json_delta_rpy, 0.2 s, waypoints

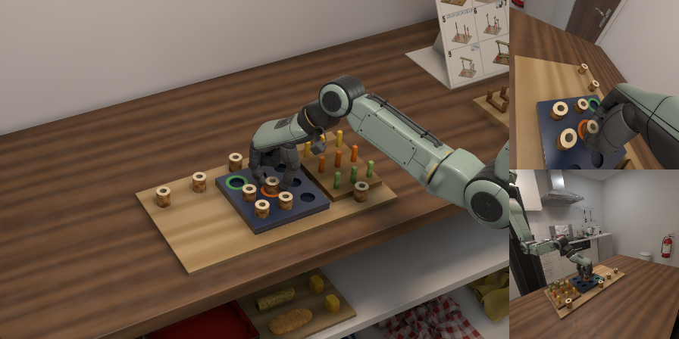R 584 238 55, 0 0 -100, 78 63 0, 14, tips 19 32 149, 21 77 151, 8 53 81, -13 49 72. Camera -551 975 1174, 66 -41 -63, -50 -87 3

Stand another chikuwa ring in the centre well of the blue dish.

{"arm": {"position": {"x": 0.2, "y": 0.7, "z": 8.0}, "grip": 0.14, "thumb": {"thumb_x": 0.0, "thumb_y": -2.0, "thumb_z": 0.0}, "index": {"index_x": 0.0, "index_y": 2.0, "index_z": 0.0}, "middle": {"middle_x": -0.1, "middle_y": 0.0, "middle_z": -0.1}, "ring": {"ring_x": 0.0, "ring_y": -0.1, "ring_z": 0.1}}}
